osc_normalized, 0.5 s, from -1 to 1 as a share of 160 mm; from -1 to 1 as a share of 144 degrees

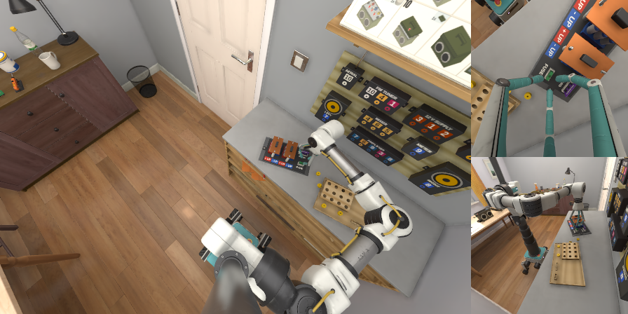R 605 -8 91, -2 1 -100, 93 38 -1, 31, tips 0 -21 200, 18 12 199, -19 11 199. Base. Camera 51 33 1045, 31 26 -92, 63 -77 0

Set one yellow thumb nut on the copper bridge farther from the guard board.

[0.025, -0.184, 0.079, 0.004, -0.006, 0.274, 0.63, 0.000, 0.000, 0.000, 0.004, 0.001, 0.006, -0.006, -0.004, 0.003, 0.000, 0.000, 0.000]
